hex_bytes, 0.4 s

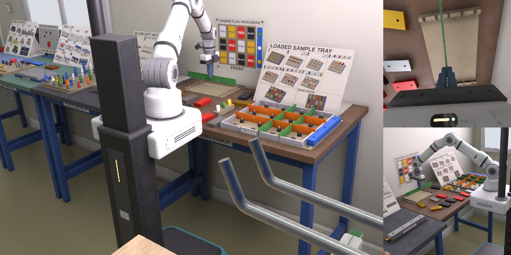R 67 582 2036, 0 100 1, 66 -1 75, 2. Base. Camera 673, -2 40 92, 100 6 0

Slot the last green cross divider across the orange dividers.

5694477698087FCB24FF5800800800
